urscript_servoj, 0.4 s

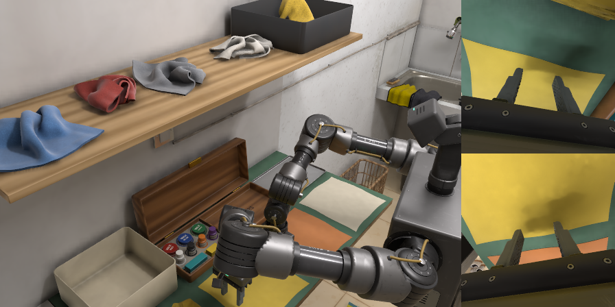R joints 103 -12 -111 88 -67 13 113, 457 68 34, 0 0 -100, 98 -21 0, 50. L joints 110 33 -126 109 -62 9 -120, 503 271 38, 0 0 -100, 98 -21 0, 50. Torso joints 665. Base. Camera 81 1042 1060, 42 -75 -52, -87 -49 0
servoj([1.7972, -0.2088, -1.9408, 1.5389, -1.1628, 0.2348, 1.9681]) # right
rq_move(139) # right
servoj([1.9225, 0.5837, -2.1937, 1.9004, -1.0831, 0.1484, -2.0936]) # left
rq_move(139) # left
set_torso([0.665])
set_base([0.000, 0.000, 0.0000])

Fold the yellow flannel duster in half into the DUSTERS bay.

servoj([1.7643, -0.2136, -1.9587, 1.5297, -1.1502, 0.2053, 1.9635]) # right
servoj([1.8769, 0.5806, -2.2007, 1.8879, -1.0614, 0.1077, -2.1012]) # left
set_base([0.000, 0.000, 0.0004])
